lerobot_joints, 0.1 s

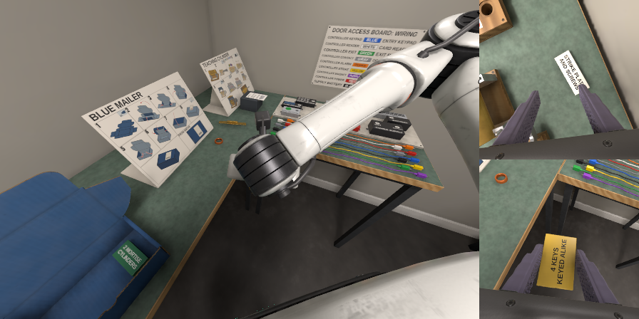R joints 110 28 -107 135 -111 98 -48, 413 -156 994, 55 -27 -79, -44 -90 0, 55. L joints 79 104 -76 63 -104 96 -97, 162 802 982, -19 17 -97, 81 58 -6, 66. Torso joints 371. Base. Head -15 45. Camera 148 -21 1343, 68 -18 -71, -26 -97 0
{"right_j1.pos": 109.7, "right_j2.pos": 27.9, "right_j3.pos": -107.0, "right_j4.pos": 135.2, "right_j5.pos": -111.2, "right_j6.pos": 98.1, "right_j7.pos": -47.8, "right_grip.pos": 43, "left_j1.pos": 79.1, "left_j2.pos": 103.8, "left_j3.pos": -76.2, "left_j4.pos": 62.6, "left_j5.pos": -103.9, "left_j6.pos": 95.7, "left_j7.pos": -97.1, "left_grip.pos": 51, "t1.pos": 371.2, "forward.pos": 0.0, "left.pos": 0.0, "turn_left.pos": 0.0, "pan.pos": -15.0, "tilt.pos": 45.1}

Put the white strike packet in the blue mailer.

{"right_j1.pos": 109.7, "right_j2.pos": 27.9, "right_j3.pos": -107.0, "right_j4.pos": 135.1, "right_j5.pos": -111.1, "right_j6.pos": 98.1, "right_j7.pos": -47.8, "right_grip.pos": 35, "left_j1.pos": 75.4, "left_j2.pos": 96.9, "left_j3.pos": -76.9, "left_j4.pos": 50.7, "left_j5.pos": -109.0, "left_j6.pos": 91.3, "left_j7.pos": -93.5, "left_grip.pos": 51, "t1.pos": 371.1, "forward.pos": 0.0, "left.pos": -0.1, "turn_left.pos": 0.0, "pan.pos": -15.0, "tilt.pos": 45.1}
